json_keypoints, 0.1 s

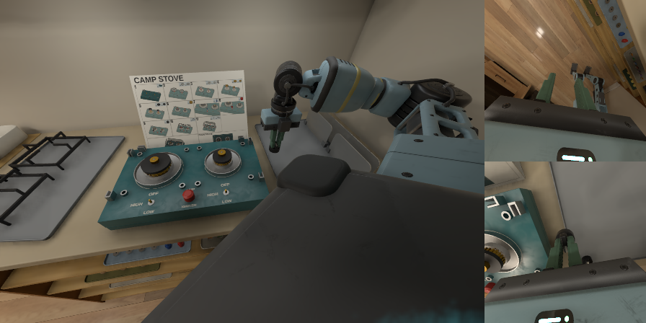R 371 -449 112, 0 1 -100, -58 -81 -1, 11. L 367 328 221, 0 0 -100, -2 -100 0, 38. Base. Head -46 46. Camera 152 -58 470, 48 -50 -72, -72 -70 0
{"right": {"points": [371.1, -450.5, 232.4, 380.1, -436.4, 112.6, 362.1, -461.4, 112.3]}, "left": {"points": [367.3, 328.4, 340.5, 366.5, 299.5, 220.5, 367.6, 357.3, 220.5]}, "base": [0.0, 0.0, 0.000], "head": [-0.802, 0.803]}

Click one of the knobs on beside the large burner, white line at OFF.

{"right": {"points": [379.4, -410.9, 241.4, 382.0, -399.9, 121.6, 375.8, -418.9, 121.4]}, "left": {"points": [367.2, 328.6, 340.5, 366.5, 299.6, 220.5, 367.5, 357.4, 220.4]}}
